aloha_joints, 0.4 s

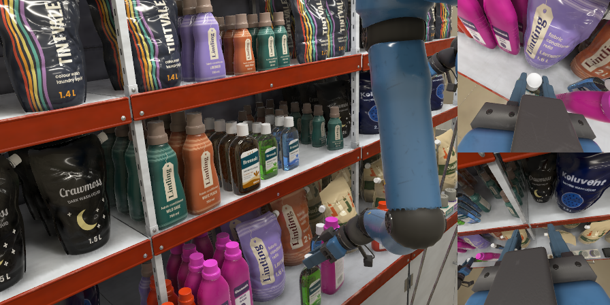R joints 13 16 137 32 -105 -18, 546 -209 569, 72 35 -60, 44 -90 0, 57. L joints -23 -32 102 -54 -59 91, 319 285 163, 56 52 -65, 69 -73 0, 30. Torso joints 819. Base. Camera -627 782 810, 92 -27 -28, -31 -95 -8
[-0.394, -0.563, 1.788, -0.948, -1.030, 1.587, 0.32, 0.232, 0.281, 2.385, 0.553, -1.827, -0.309, 0.60, 0.819, 0.000, 0.000, 0.000]

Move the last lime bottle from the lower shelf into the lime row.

[-0.392, -0.566, 1.798, -0.944, -1.033, 1.578, 0.21, 0.232, 0.281, 2.385, 0.553, -1.827, -0.309, 0.60, 0.819, 0.000, 0.000, 0.000]
